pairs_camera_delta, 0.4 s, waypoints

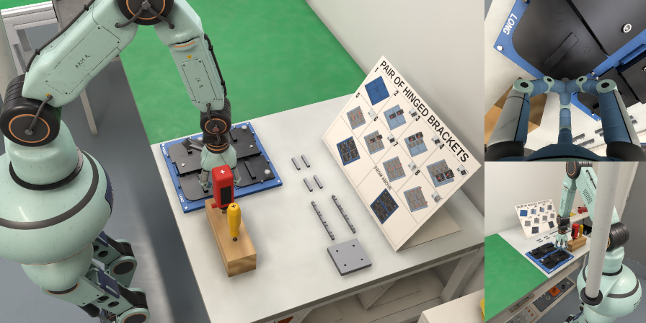R -58 60 1420, 1 66 75, 82 -44 38, 0, tips 0 -8 134, 7 4 134, -7 4 134. Base. Camera 1927, -1 -67 -74

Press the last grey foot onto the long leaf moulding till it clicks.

position x=+1 y=+5 z=+6 thumb thumb_x=+0 thumb_y=+3 thumb_z=-3 index index_x=-5 index_y=-3 index_z=-4 middle middle_x=+5 middle_y=-3 middle_z=-4 | base forward=+0 left=+0 turn_left=+0.0
